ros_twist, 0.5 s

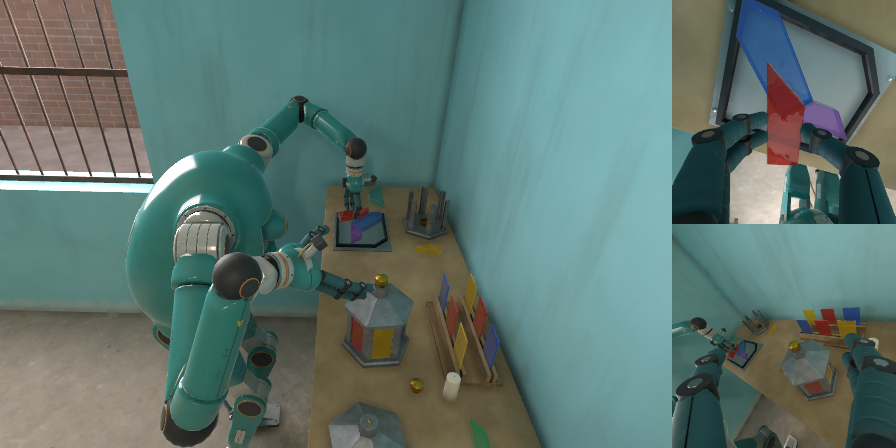R 344 -322 1157, 67 66 -34, 52 -75 -41, 126, tips 0 -75 146, 12 74 147, -12 74 147. L 388 318 895, 0 -1 -100, 30 -95 1, 33, tips 0 26 145, 12 -24 146, -12 -24 146. Base. Camera 332 -951 1627, 0 85 -53, 100 1 2

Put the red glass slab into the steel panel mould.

right_twist: {linear: {x: 0.000, y: 0.000, z: 0.000}, angular: {x: 0.00, y: 0.00, z: 0.00}}
right_gripper: {position: 0.126}
right_thumb: {thumb_x: 0.000, thumb_y: 0.000, thumb_z: 0.000}
right_index: {index_x: 0.000, index_y: 0.000, index_z: 0.000}
right_middle: {middle_x: 0.000, middle_y: 0.000, middle_z: 0.000}
left_twist: {linear: {x: 0.005, y: 0.119, z: -0.020}, angular: {x: 0.01, y: 0.00, z: -0.53}}
left_gripper: {position: 0.018}
left_thumb: {thumb_x: 0.000, thumb_y: 0.000, thumb_z: 0.000}
left_index: {index_x: 0.000, index_y: 0.000, index_z: 0.000}
left_middle: {middle_x: 0.000, middle_y: 0.000, middle_z: 0.000}
cmd_vel: {linear: {x: 0.000, y: 0.000}, angular: {z: 0.000}}
